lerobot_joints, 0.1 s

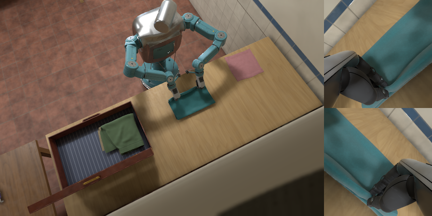R joints 131 25 -121 102 -105 59 -97, 594 -102 58, -9 0 -100, 100 0 -9, 0, tips 15 35 125, 21 50 126, 3 49 126. L joints 109 31 -92 102 62 -79 74, 595 102 56, -10 0 -100, -100 0 10, 0, tips 15 -35 125, 22 -50 125, 4 -48 126. Torso joints 158. Base. Camera 1153 -423 1602, -32 11 -94, 43 90 -4
{"right_j1.pos": 130.8, "right_j2.pos": 25.1, "right_j3.pos": -120.9, "right_j4.pos": 102.2, "right_j5.pos": -104.8, "right_j6.pos": 58.6, "right_j7.pos": -97.2, "right_grip.pos": 0, "right_thumb_x.pos": 14.7, "right_thumb_y.pos": 34.7, "right_thumb_z.pos": 125.3, "right_index_x.pos": 21.0, "right_index_y.pos": 50.0, "right_index_z.pos": 125.5, "right_middle_x.pos": 3.2, "right_middle_y.pos": 49.2, "right_middle_z.pos": 126.4, "left_j1.pos": 108.6, "left_j2.pos": 30.9, "left_j3.pos": -92.4, "left_j4.pos": 101.8, "left_j5.pos": 61.9, "left_j6.pos": -78.8, "left_j7.pos": 74.2, "left_grip.pos": 0, "left_thumb_x.pos": 14.7, "left_thumb_y.pos": -34.9, "left_thumb_z.pos": 125.0, "left_index_x.pos": 22.0, "left_index_y.pos": -49.7, "left_index_z.pos": 125.5, "left_middle_x.pos": 4.0, "left_middle_y.pos": -47.9, "left_middle_z.pos": 125.8, "t1.pos": 158.5, "forward.pos": 0.0, "left.pos": 0.0, "turn_left.pos": 0.0}

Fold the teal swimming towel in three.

{"right_j1.pos": 133.4, "right_j2.pos": 24.7, "right_j3.pos": -121.2, "right_j4.pos": 101.4, "right_j5.pos": -103.9, "right_j6.pos": 58.4, "right_j7.pos": -98.0, "right_grip.pos": 0, "right_thumb_x.pos": 19.8, "right_thumb_y.pos": 72.3, "right_thumb_z.pos": 107.6, "right_index_x.pos": 18.4, "right_index_y.pos": 25.7, "right_index_z.pos": 113.0, "right_middle_x.pos": 5.7, "right_middle_y.pos": 35.6, "right_middle_z.pos": 118.8, "left_j1.pos": 110.1, "left_j2.pos": 30.8, "left_j3.pos": -91.3, "left_j4.pos": 101.1, "left_j5.pos": 61.9, "left_j6.pos": -79.2, "left_j7.pos": 73.3, "left_grip.pos": 0, "left_thumb_x.pos": 19.9, "left_thumb_y.pos": -71.2, "left_thumb_z.pos": 107.4, "left_index_x.pos": 17.7, "left_index_y.pos": -25.5, "left_index_z.pos": 113.0, "left_middle_x.pos": 5.2, "left_middle_y.pos": -35.7, "left_middle_z.pos": 118.4, "t1.pos": 159.0, "forward.pos": 0.0, "left.pos": 0.0, "turn_left.pos": 0.0}
